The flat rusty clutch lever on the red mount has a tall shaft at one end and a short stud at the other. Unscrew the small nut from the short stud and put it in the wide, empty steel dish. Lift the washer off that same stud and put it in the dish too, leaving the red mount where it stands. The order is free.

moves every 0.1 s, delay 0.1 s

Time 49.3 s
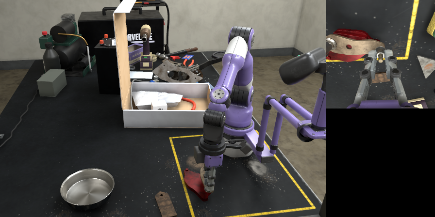C529 R532648413500600500516500401014

R500500500500538500500
R500500500500552500500
R500500500500557500500
R500500500500558500500
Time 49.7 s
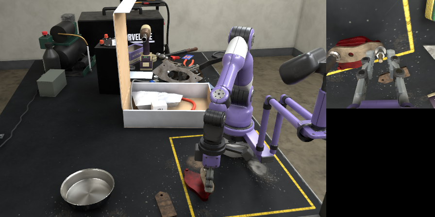C529 R532648413500600500476500403022

R500500500500558500500
R500500500500558500500
R500500500500555500500
R500500500500545500500
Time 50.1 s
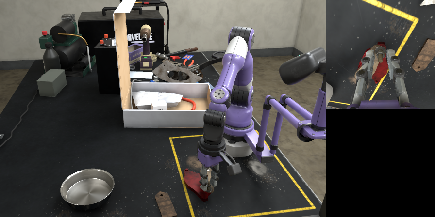C529 R532648413500600500410500457022

R500500500500536500489
R500500500500527500500
R500500500500516500500
R500500500500489500500
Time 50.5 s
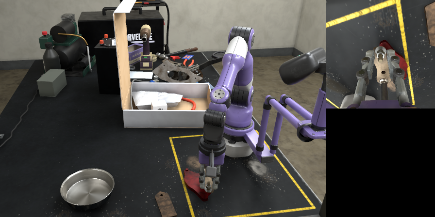C529 R532648413500600500401500513021

R500500500500463500500
R500500500500448500500
R500500500500443500497
R500500500500442500497
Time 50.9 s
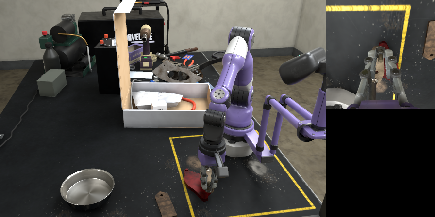C529 R532648413500600500405500470014

R500500500500441500497
R500500500500442500497
R500500500500445500497
R500500500500454500497
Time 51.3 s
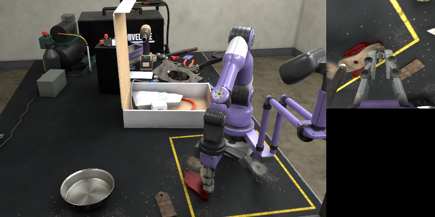C529 R532648413500600500463500407014

R500500500500465500508
R500500500500474500500
R500500500500480500500
R500500500500489500500
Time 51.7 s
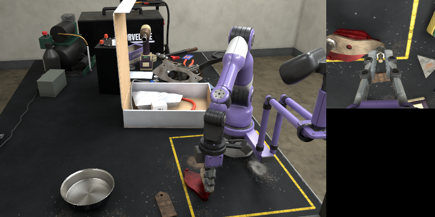C529 R532648413500600500515500401014

hold
hold
hold
hold
hold
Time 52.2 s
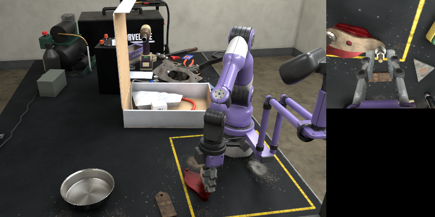C529 R532648413500600500529500404022

R500500500500521500500
R500500500500543500500
R500500500500553500500
R500500500500557500500
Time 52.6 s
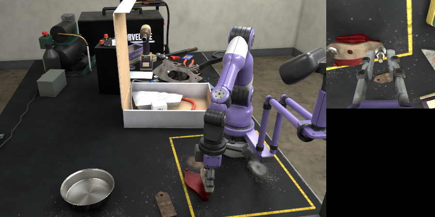C529 R532648413500600500487500401022

R500500500500558500500
R500500500500558500500
R500500500500558500500
R500500500500555500500
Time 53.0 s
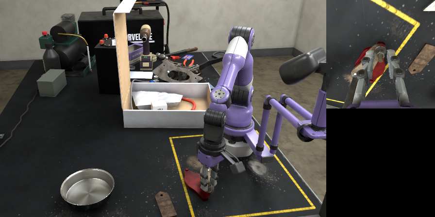C529 R532648413500600500415500447022

R500500500500546500500
R500500500500536500489
R500500500500526500500
R500500500500516500500
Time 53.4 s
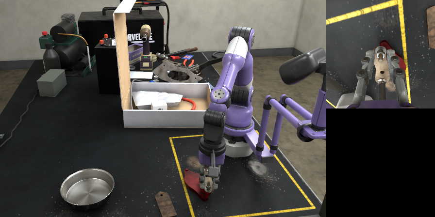C529 R532648413500600500400500509022

R500500500500490500500
R500500500500463500500
R500500500500448500500
R500500500500443500500
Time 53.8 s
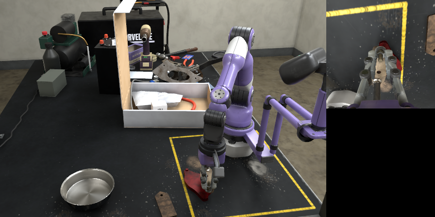C529 R532648413500600500402500481014

R500500500500441500497
R500500500500442500497
R500500500500443500500
R500500500500445500500
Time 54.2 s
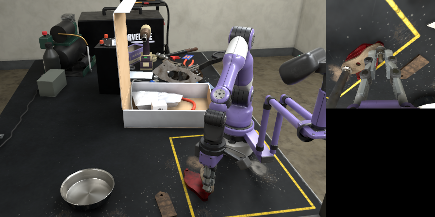C529 R532648413500600500453500412014

R500500500500454500500
R500500500500464499508
R500500500500473499500
R500500500500484500500
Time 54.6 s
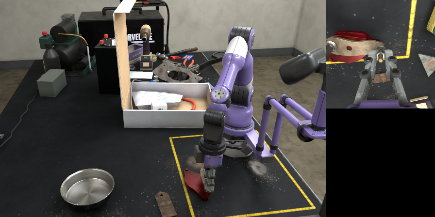C529 R532648413500600500516500401014

R500500500500511500500
R500500500500537500500
R500500500500552500500
R500500500500557500500
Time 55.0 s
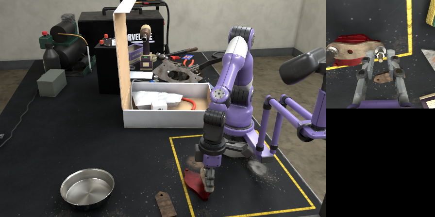C529 R532648413500600500487500401022

R500500500500558500500
R500500500500559500500
R500500500500558500500
R500500500500554500500
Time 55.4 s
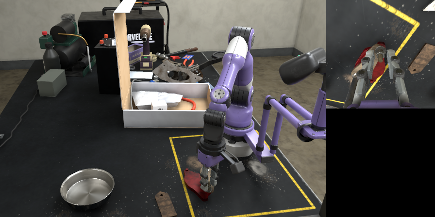C529 R532648413500600500421500439022

R500500500500546500500
R500500500500536500489
R500500500500527500500
R500500500500516500500
